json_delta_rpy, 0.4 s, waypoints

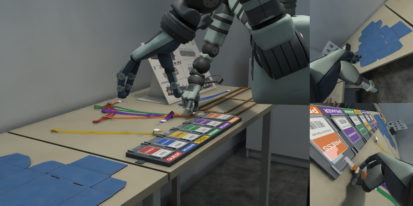R 337 -324 13, 1 -2 -100, 38 92 -2, 7, tips 15 25 90, 15 52 92, 6 38 52, -8 36 47. L 327 456 271, 0 0 -100, -100 0 0, 81, tips 13 10 103, 18 -89 104, 3 -90 105, -11 -90 102. Base. Camera 173 1155 427, 20 -95 -24, -98 -20 -2

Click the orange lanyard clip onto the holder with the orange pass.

{"right": {"position": {"x": 0.0, "y": 0.2, "z": 0.0}, "grip": 0.10, "thumb": {"thumb_x": 0.0, "thumb_y": -1.0, "thumb_z": 0.0}, "index": {"index_x": -0.2, "index_y": 1.0, "index_z": 0.0}, "middle": {"middle_x": 0.0, "middle_y": 0.0, "middle_z": 0.4}, "ring": {"ring_x": 0.0, "ring_y": 0.0, "ring_z": -0.1}}, "left": {"position": {"x": -0.1, "y": 0.3, "z": -0.1}, "rotation": {"roll": 0.0, "pitch": 0.1, "yaw": 0.0}}, "base": {"forward": -0.1, "left": -0.1, "turn_left": 0.0}}
